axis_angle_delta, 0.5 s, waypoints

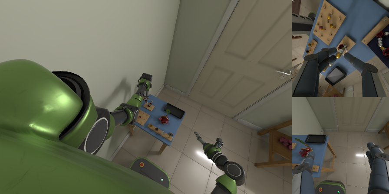R 465 -189 275, 76 11 -64, 14 -99 0, 126, tips 0 -75 146, 12 74 147, -12 74 147. L 601 356 153, -27 -16 -95, 82 47 -31, 18, tips 0 18 145, 12 -17 147, -12 -17 146. Base. Head 32 56. Camera 94 39 1024, 47 30 -83, 54 -84 0

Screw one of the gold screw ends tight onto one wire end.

right position: 0.0 0.0 0.0; index: 0.0 0.0 0.0; middle: 0.0 0.0 0.0
left position: -0.5 0.3 0.0; rotation: 0.00 0.01 1.00 56.4; gripper: 1.8; thumb: 0.0 0.0 0.0; index: 0.0 0.0 0.0; middle: 0.0 0.0 0.0
base: 0.0 0.0 0.0
head: -0.1 0.0
